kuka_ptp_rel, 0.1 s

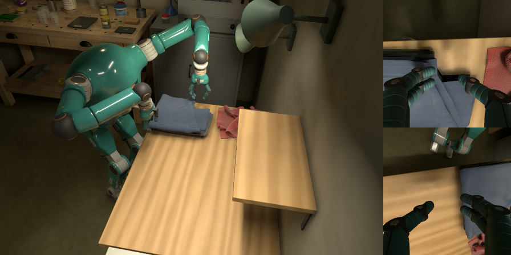R joints 114 75 -63 119 117 -84 -38, 413 -121 938, -12 28 -95, -32 90 30, 45, tips 0 -31 146, 12 30 147, -12 30 147. L joints 139 89 -104 124 -74 77 79, 436 249 888, 2 -1 -100, 94 33 2, 38, tips 0 27 144, 12 -28 146, -12 -28 146. Torso joints 356. Base. Camera 1090 -834 1783, -40 63 -66, 83 56 3

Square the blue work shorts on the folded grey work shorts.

L: PTP_REL {A1 -0.30, A2 -0.63, A3 0.68, A4 -1.11, A5 0.35, A6 0.32, A7 -4.16}
L: GRIP(33.4)
L: SET_index({index_x 0.0, index_y 1.0, index_z 0.2})
